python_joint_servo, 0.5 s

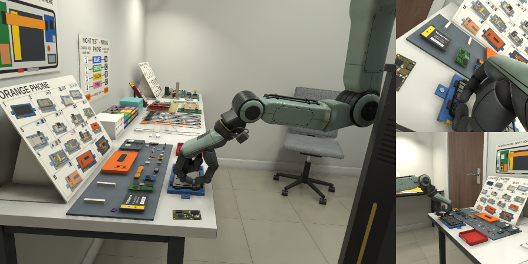R joints -73 -12 107 -13 -60 22, 225 395 21, 0 0 -100, 59 81 0, 0, tips 22 45 129, 25 68 130, 8 54 76, -14 51 67. Torso joints 700. Base. Camera -387 771 376, 82 -50 -27, -50 -86 8
arm.servo_j([-1.272, -0.205, 1.863, -0.229, -1.050, 0.379])
arm.gripper.move(0.000)
arm.move_thumb(0.022, 0.045, 0.129)
arm.move_index(0.025, 0.068, 0.130)
arm.move_middle(0.008, 0.054, 0.076)
arm.move_ring(-0.014, 0.051, 0.067)
torso.move(0.700)
base.move(0.000, 0.000, 0.000)

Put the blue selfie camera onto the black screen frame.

arm.servo_j([-1.268, -0.204, 1.840, -0.224, -1.026, 0.371])
arm.move_thumb(0.023, 0.050, 0.126)
arm.move_index(0.025, 0.065, 0.129)
arm.move_middle(0.008, 0.053, 0.076)
